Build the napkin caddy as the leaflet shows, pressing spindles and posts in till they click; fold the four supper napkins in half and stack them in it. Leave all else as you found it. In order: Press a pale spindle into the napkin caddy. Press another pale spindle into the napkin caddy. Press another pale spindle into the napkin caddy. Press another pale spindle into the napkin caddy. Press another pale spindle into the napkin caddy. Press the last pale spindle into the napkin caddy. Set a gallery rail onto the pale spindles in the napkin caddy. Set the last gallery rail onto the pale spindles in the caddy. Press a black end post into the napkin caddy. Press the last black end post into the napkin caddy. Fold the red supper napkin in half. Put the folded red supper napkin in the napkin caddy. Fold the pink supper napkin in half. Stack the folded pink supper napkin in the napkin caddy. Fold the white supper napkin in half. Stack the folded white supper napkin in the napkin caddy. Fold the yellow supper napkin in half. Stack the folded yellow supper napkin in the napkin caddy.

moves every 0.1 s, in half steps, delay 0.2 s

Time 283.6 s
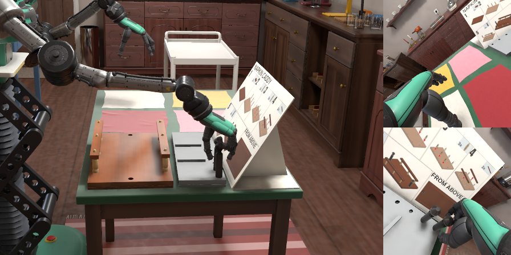C520 R523640578499600500599501511023t515520624i515574625m505542567r490538561l479538555e422580575 L450604734500600500401500489096t515512623i521394624m504394625r487393622l472396602e360597758

Rm500499498
Rm500499498
R513508495502500499500
R513508495504500500500
R513508491510500502500
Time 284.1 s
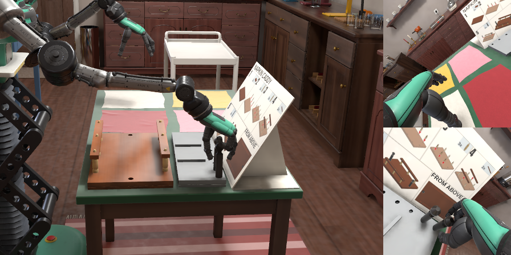C520 R523640578499600500599501511022t515520624i515574625m505541565r490538559l479538555e422580575 L450604734500600500401500489096t515512623i521394624m504394625r487393622l472396602e360597758

R512510489514502502500
R513514487519502502500
R514516484520502503500
R513516482520504503500
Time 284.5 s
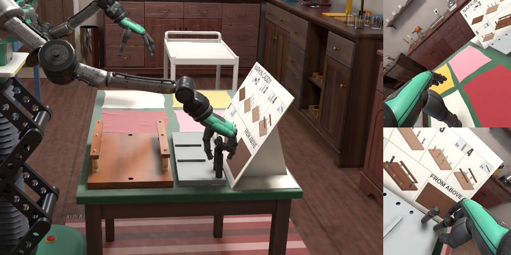C520 R523640578499600506599500511022t515520624i515574625m505540564r490538559l479538555e423579576 L450604734500600500401500489096t515512623i521394624m504394625r487393622l472396602e360597758

R512520483515504503500
R512524483509502504500
hold
R512520485502504504500
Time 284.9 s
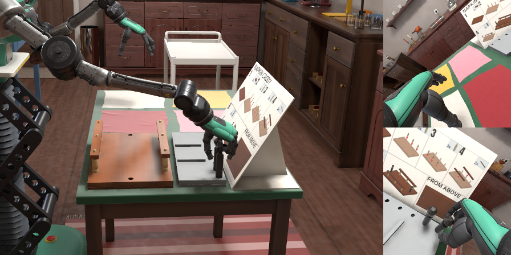C520 R524640577498598520599499511022t515520624i515574625m505540564r490538559l479538555e426576577 L450604734500600500401500489096t515512623i521394624m504394625r487393622l472396602e360597758

R510524484
hold
hold
hold
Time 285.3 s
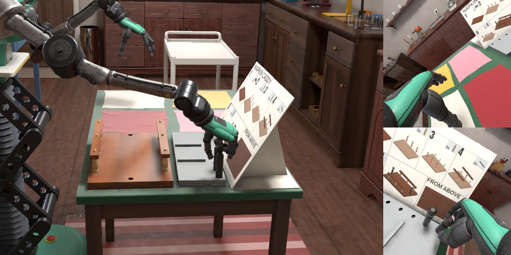C520 R524640577498598521599499511022t515520624i515574625m505540564r490538559l479538555e426576577 L450604734500600500401500489096t515512623i521394624m504394625r487393622l472396602e360597758

R512524483
R513526482
hold
hold
hold
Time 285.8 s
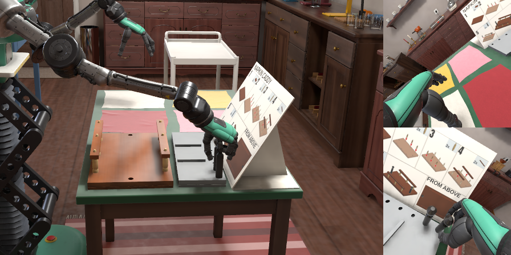C520 R524640577498598521599499511022t515520624i515574625m505540564r490538559l479538555e426576578 L450604734500600500401500489096t515512623i521394624m504394625r487393622l472396602e360597758

hold
hold
R512526483
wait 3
Rt500504500i500496500m501503510r500503507l500501505
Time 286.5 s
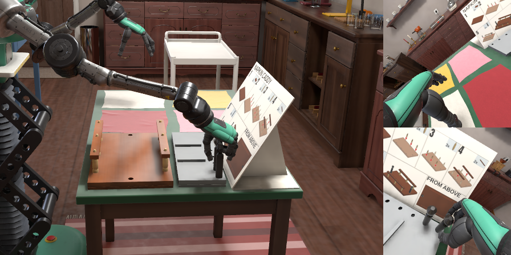C520 R524641577498598521599499511022t515520624i515574625m505540564r490538559l479538555e426576578 L450604734500600500401500489096t515512623i521394624m504394625r487393622l472396602e360597758

hold
Rt500504500i500496500
Rt500504500i500496500l500501501
Ri500496500
Rt500503500i500496500
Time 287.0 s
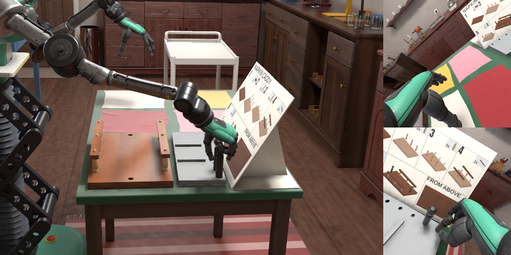C520 R524641577498598521599499511017t515524624i515570625m506543574r491540566l479539559e426576578 L450604734500600500401500489096t515512623i521394624m504394625r487393622l472396602e360597758

Rt500504500i500496500
Ri500496500
Rt499504500i500495500
Rt499504500i500495500
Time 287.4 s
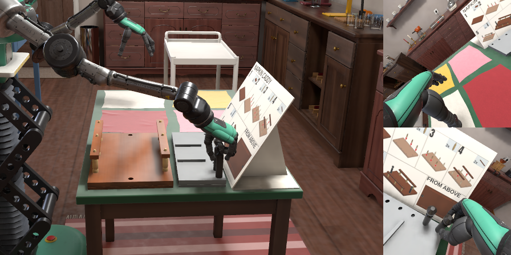C520 R524641577498598521599499511012t515528624i515565625m506543574r491541566l479539560e426576578 L450604734500600500401500489096t515512623i521394624m504394625r487393622l472396602e360597758

Rt500504500i501495500
Rt501502499i501497499
Rt501506498i501493497m500500498r500500498l500500498
Rt501511497i501489496m500500497r500500497
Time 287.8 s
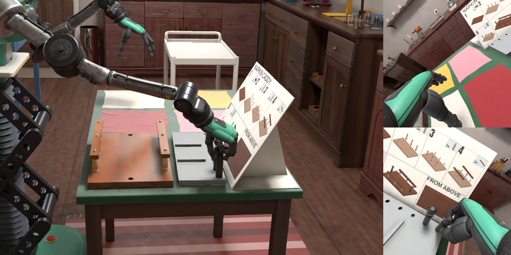C520 R524641577498598521599499511007t515531625i515562626m506543574r491541566l479539560e426576578 L450604734500600500401500489096t515512623i521394624m504394625r487393622l472396602e360597758

Rt501511497m500500497l501500497
Rt501512497m500500497r499500497
Ri502489497m500500497r499500497l501501497
Rm500500497r500500497
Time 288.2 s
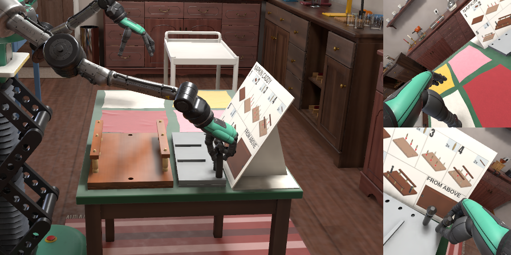C520 R524641577498598521599499511006t515531624i516560625m507544571r491540564l479539557e426576578 L450604734500600500401500489096t515512623i521394624m504394625r487393622l472396602e360597758

Rm500500497r500500497l500500498
Rt501512496m500500497r500501497l500500498
Rm500500497l500500498
Rm500500497r500501498l500501498
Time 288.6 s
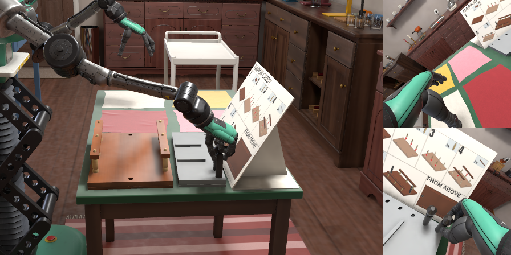C520 R524641577498598521599499511006t515531624i516560625m507544568r490540560l479540554e426576578 L450604734500600500401500489096t515512623i521394624m504394625r487393622l472396602e360597758

hold
Rm500501498r500501498l500501499
hold
hold
R512518483
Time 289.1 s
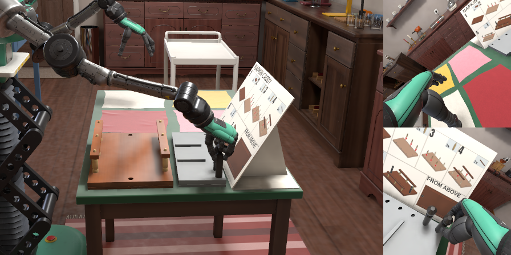C520 R524641577498598521599499511006t515532624i516561625m507545563r490542556l478541551e426576578 L450604734500600500401500489096t515512623i521394624m504394625r487393622l472396602e360597758

R512512483
R512506485
R513500487
R512496489
R513494491502500504500
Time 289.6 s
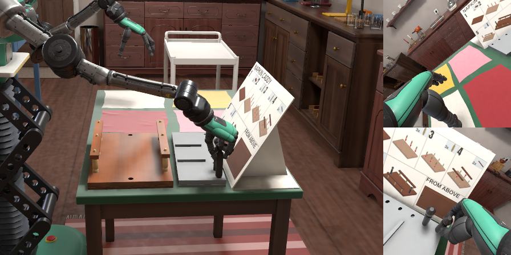C520 R524639577498598521599500511006t515532624i516561625m507545563r490542556l478541551e426576577 L450604734500600500401500489096t515512623i521394624m504394625r487393622l472396602e360597758

R515498490
R514504488
R512510489
hold
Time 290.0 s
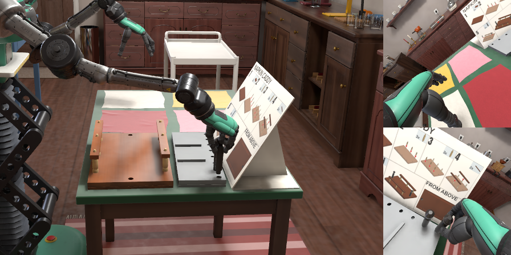C520 R524634577497598521599500512006t515532624i516561625m507545563r490542556l478541551e425576575 L450604734500600500401500489096t515512623i521394624m504394625r487393622l472396602e360597758

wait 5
R512514489
hold
hold
R513502491
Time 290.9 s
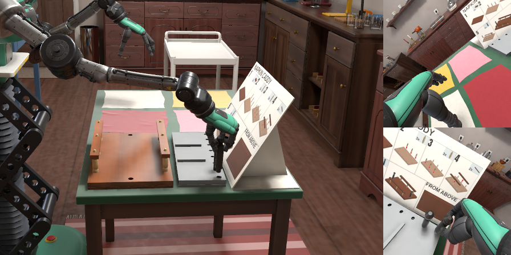C520 R524634577497598521599500512006t515532624i516561625m507545563r490542556l478541551e425576575 L450604734500600500401500489096t515512623i521394624m504394625r487393622l472396602e360597758

R507488492500502500500t502511497i501488496r499501499l500501499
R487486488
R464490487
R449494488
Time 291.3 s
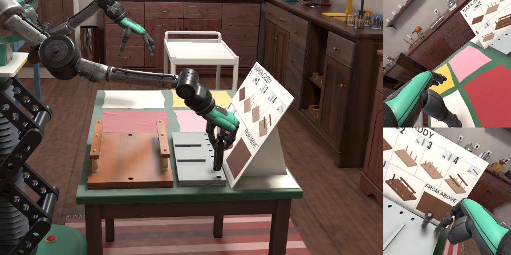C520 R523631577497598520599500511006t516532624i515561625m507545563r490543556l478542551e421578571 L450604734500600500401500489096t515512623i521394624m504394625r487393622l472396602e360597758

R437502487
R434504489e394516415
R434504489
R434504489
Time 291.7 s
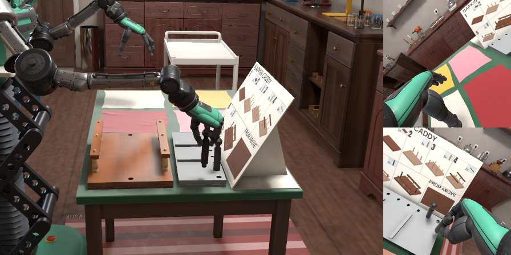C520 R509629574498598520599500510006t516532624i515560625m507545563r489543555l478542550e406584559 L450604734500600500401500489096t515512623i521394624m504394625r487393622l472396602e360597758

R435504486
R435504486
R436504488
R436504492
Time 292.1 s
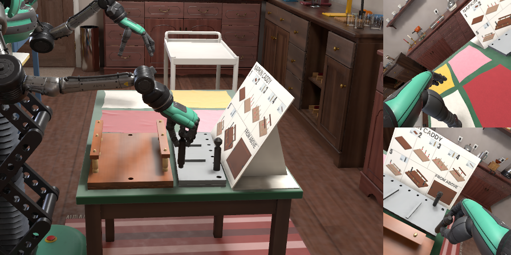C520 R493629572498598520599500511006t516532624i515560625m507545563r489543555l478542550e390584548 L450604734500600500401500489096t515512623i521394624m504394625r487393622l472396602e361597758

R436504497503498501500e403472459
R436504499e401478469
R436506497
R443512498
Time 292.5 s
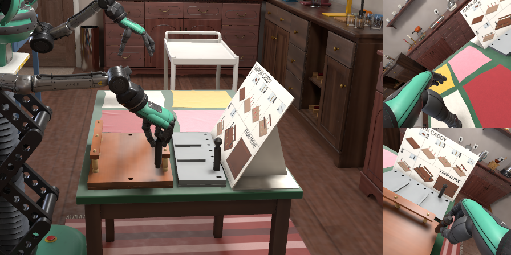C520 R478629571498598521599500511006t516532624i515560625m507545563r489543555l478542550e375580542 L450604734500600500401500489096t515512623i521394624m504394625r487393622l472396602e360597758

R453516497
R470516497
R484514499
R496512502
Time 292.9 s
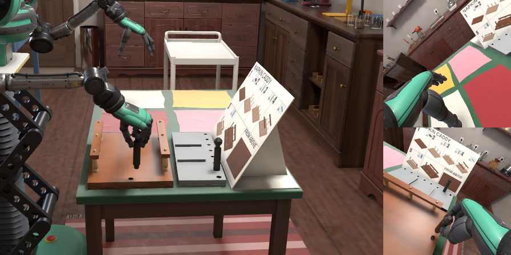C520 R466630571498598521599500511006t516532624i515560625m507545563r489543555l478542550e366579540 L449604734500600500401500489096t515512623i521394624m504394625r487393622l472396602e361598758

hold
hold
hold
hold
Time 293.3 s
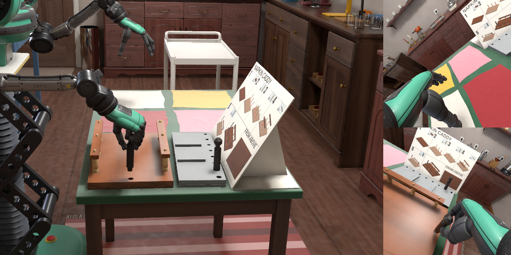C520 R463631570498598521599500511006t516532624i515560625m507545563r489543555l478542550e363579540 L450604734500600500401500489096t515512623i521394624m504394625r487393622l472396602e361598758

hold
hold
R507506505
Rt500511497i502488496
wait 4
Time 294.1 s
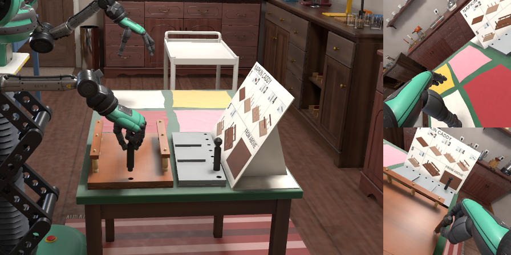C520 R463631570498598521599500511006t515531624i516560625m507545563r489543555l478542550e363579540 L450604734500600500401500489096t515512623i521394624m504394625r487393622l472396602e361598758

R504510504
R504512504
R506514504504500498500
R506514504
R505514502
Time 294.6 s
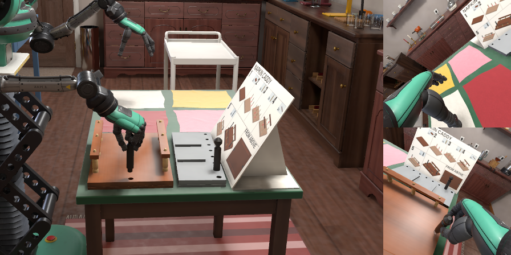C520 R463632570498598521599500511006t515531624i516560625m507545563r489543555l478542550e363579541 L450604734500600500401500489096t515512623i521394624m504394625r487393622l472396602e361598758

R505514502502498499500
R506514504504500498500
R506514504
R504514504
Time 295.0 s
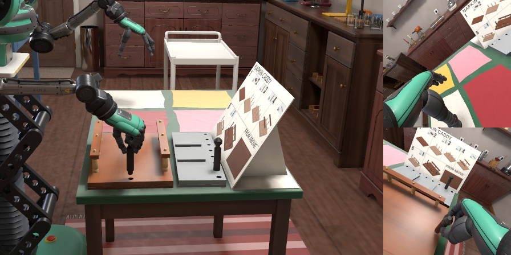C520 R463634570499597523599498512006t515531624i516560625m507545563r489543555l478542550e362581541 L450604734500600500401500489096t515512623i521394624m504394625r487393622l472396602e361598758

R506514504
R505514502
R505514502
R506516504
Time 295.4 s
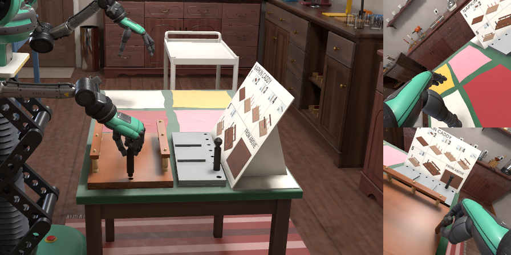C520 R463636570499597523599498511006t515531624i516560625m507545563r489543555l478542550e362581542 L450604734500600500401500489096t515512623i521394624m504394625r487393622l472396602e361598758

R506514504
R504514504
R505514502
R505512502
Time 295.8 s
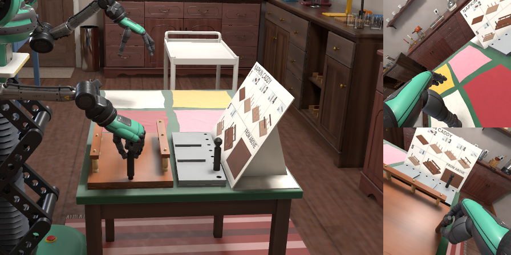C520 R463638570499597523599498511006t515531624i516560625m507545563r489543555l478542550e362582542 L450604734500600500401500489096t515512623i521394624m504394625r487393622l472396602e361598758

hold
hold
R506506504
hold
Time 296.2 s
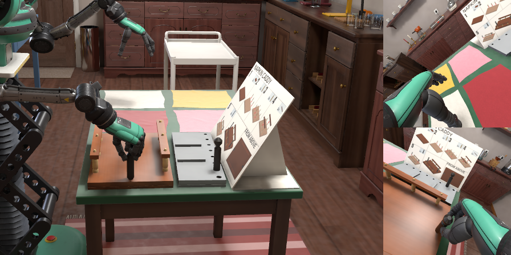C520 R463639570499597523599498511006t515531624i516560625m507545563r489543555l478542550e362583543 L450604734500600500401500489096t515512623i521394624m504394625r487393622l472396602e361598758

hold
Rt501514496i502486495
R505508502t502515495i503484494
R505512502t502516495i503483494
R506512504
R504512504
R504514503
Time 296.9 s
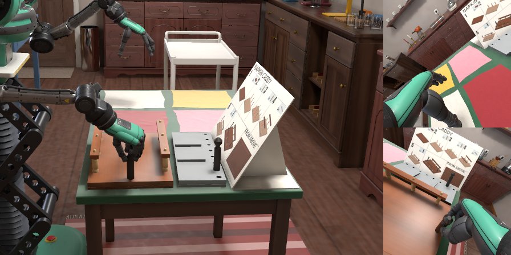C520 R463640570499597523599498511005t515532624i516560625m507545563r489543555l478542550e362583543 L450604734500600500401500489096t515512623i521394624m504394625r487393622l472396602e361598758

hold
hold
hold
R504512504
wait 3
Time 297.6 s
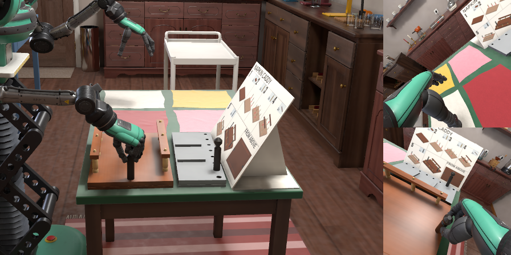C520 R463641570500597523599498511005t515532624i516560625m507545563r489543555l478542550e362583543 L449604734500600500401500489096t515512623i521394624m504394625r487393622l472396602e361598758

R504514504
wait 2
R505506502
R504508503
R504510504
R505504502
R504504504
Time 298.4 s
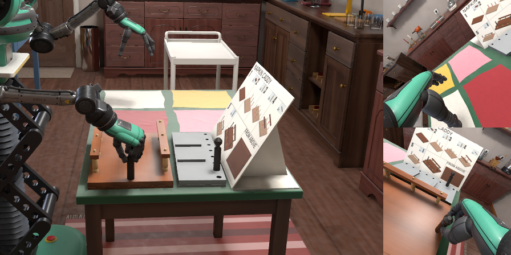C520 R463640570499597523599498511006t515532624i516560625m507545563r489543555l478542550e362583543 L450604734500600500401500489096t515512623i521394624m504394625r487393622l472396602e361598758

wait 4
Rt502515496i503485495
Rt501507498i501493498
Rt500499500i499500500
Ri499501500
Rt500498500i500501500
R504506504t500498500i500502500
Rt500496500i500503500
Rt501491500i500511499m500498503r500498504l501498503
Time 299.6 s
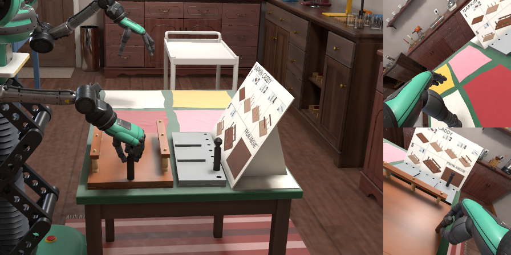C520 R463640570499597523599498511009t515530624i515562626m507545563r489543555l478542550e362583543 L450604734500600500401500489096t515512623i521394624m504394625r487393622l472396602e361598758

Rm500497505r500499503l500499503
Rt500495500i500507500m499499509r500498507l501498506
Rr500499504l500499503
Rm500500503l501498503
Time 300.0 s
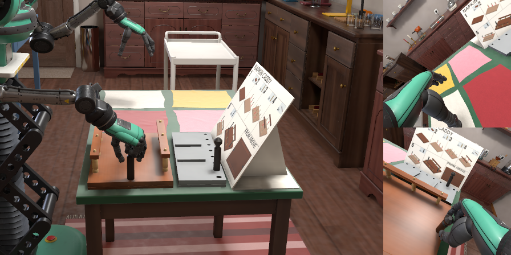C520 R463640570499597523599498511020t515522624i515571625m507543566r490541558l478541553e362583543 L450604734500600500401500489096t515512623i521394624m504394625r487393622l472396602e361598758

Rm500501503r500500502l501499503
Rm500501503
R505504502m500501504r500500502
Rm500501503r500500502l500500501
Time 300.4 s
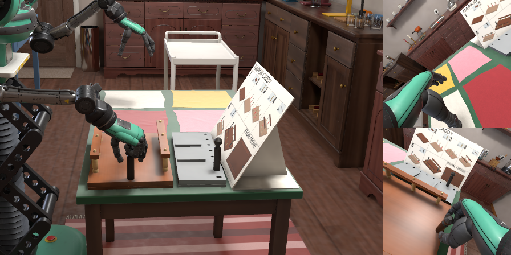C520 R463640570499597523599498511023t515520624i515574626m506543573r490540563l479539558e362583543 L450604734500600500401500489096t515512623i521394624m504394625r487393622l472396602e361598758

Rm500500501
R506506504m500500499
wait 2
R505498502
R505486502
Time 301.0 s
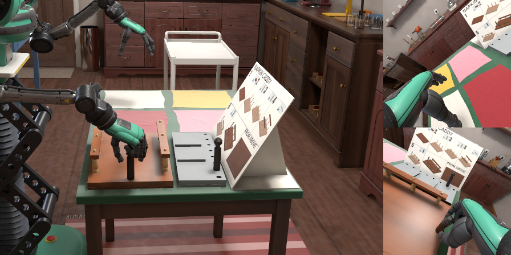C520 R463640570499597523599498511023t515520624i515574626m506544575r490540565l478539559e362583543 L450604734500600500401500489096t515512623i521394624m504394625r487393622l472396602e361598758

R505468502
R506452499
R517446503502498499500
R533446508
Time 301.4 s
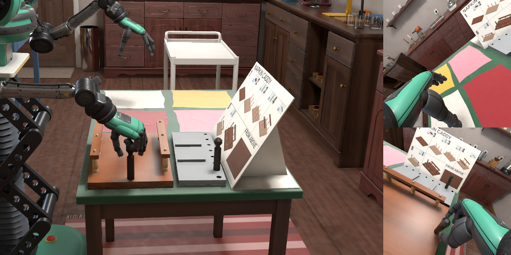C520 R463634570500597523599498511023t515520624i515574626m506544575r490540565l478539559e362581542 L450604734500600500401500489096t515512623i521394624m504394625r487393622l472396602e361598758

R554464518
R571488525504500503500
R581500526
R582502525
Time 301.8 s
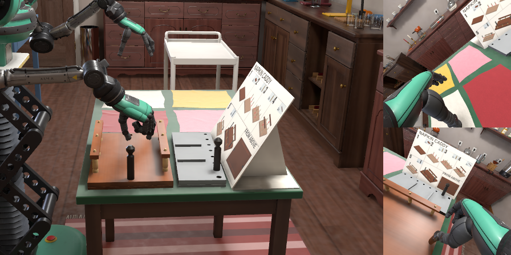C520 R470624571499597524599498512023t515520624i515574626m506544575r490540565l478539559e367577539 L449604734500600500401500489096t515512623i521394624m504394625r487393622l472396602e361598758

R582504524504500500500
R580506525504502500500
R580506525
R579506523503502501500
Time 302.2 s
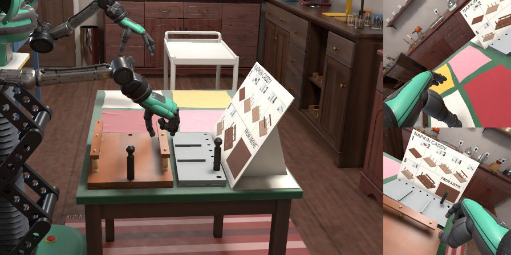C520 R488623577498597526599499512023t515520624i515574626m506544575r490540565l478539559e387581545 L450604734500600500401500489096t515512623i521394624m504394625r487393622l472396602e361598758

R580506520
R580506520503502501500
R581506522
R582506521502502499500
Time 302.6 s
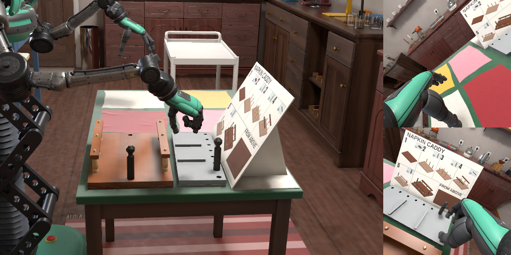C520 R501623582497596527599500512023t515520624i515574626m506544575r490540565l478539559e399583553 L450604734500600500401500489096t515512623i521394624m504394625r487393622l472396602e361598758

R582516519504502498500
R578530517
R562546511
R543556505
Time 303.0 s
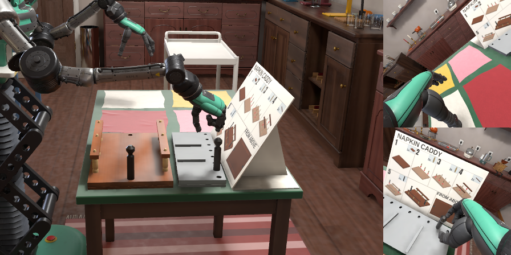C520 R518625588496595530599500512023t515520624i515574626m506544575r490540565l478539559e418581568 L450604734500600500401500489096t515512623i521394624m504394625r487393622l472396602e361598758

R526552498
R517540494
R513528491
hold
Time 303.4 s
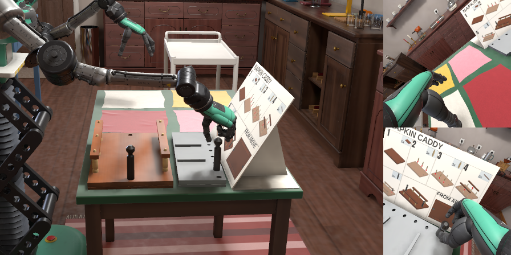C520 R523633589497595530599500512023t515520624i515574626m506544575r490540565l478539559e422580575 L450604734500600500401500489096t515512623i521394624m504394625r487393622l472396602e361598758

hold
hold
hold
hold
hold
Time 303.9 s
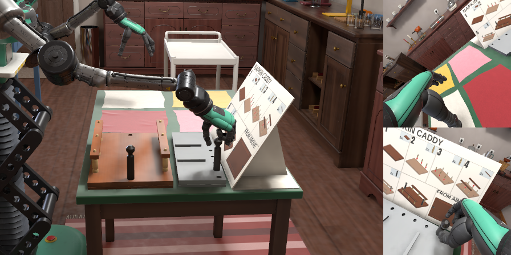C520 R523634589497596529599500511023t515520624i515574626m506544575r490540565l478539559e423580575 L450604734500600500401500489096t515512623i521394624m504394625r487393622l472396602e361598758

hold
R512506494500500500500
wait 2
R515512495
R515518495
R515524495500502500500
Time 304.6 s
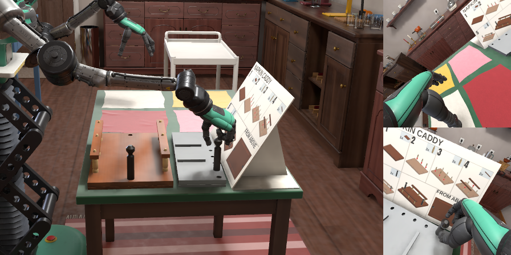C520 R523634589497596529599500511023t515520624i515574626m506544575r490540565l478539559e422580575 L450604734500600500401500489096t515512623i521394624m504394625r487393622l472396602e361598758

R513530491
R512534492499502503500
R513532491
R512528489
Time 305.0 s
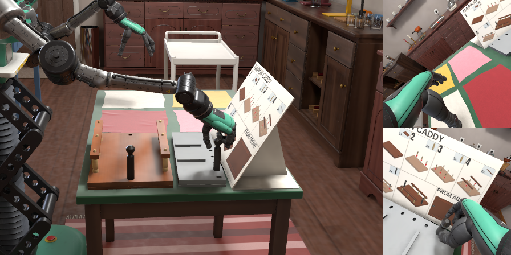C520 R523638589497596529599500511023t515520624i515574626m506544575r490540565l478539559e423580577 L450604734500600500401500489096t515512623i521394624m504394625r487393622l472396602e361598758

R512526487
hold
hold
hold
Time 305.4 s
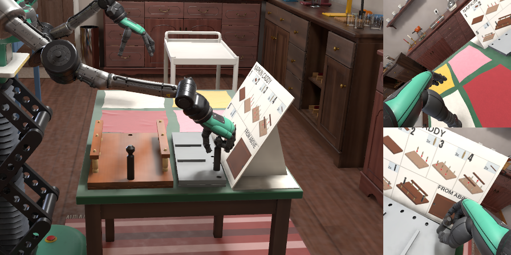C520 R523640589497596529599500511023t515520624i515574626m506544575r490540565l478539559e424580578 L450604734500600500401500489096t515512623i521394624m504394625r487393622l472396602e361598758

Rt500504500i500495500
hold
Rt500504500i500494500
Rt500504500i500494500
Ri500494500
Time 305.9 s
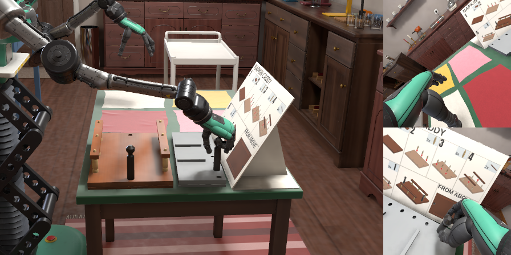C520 R523640589497596529599500511018t515524624i516569626m506544575r490540565l478539559e424580578 L450604734500600500401500489096t515512623i521394624m504394625r487393622l472396602e361598758

Rt500504500i500494500
Rt500504500i500494500
Rt500504500i500494500
Rt500501500i500497499
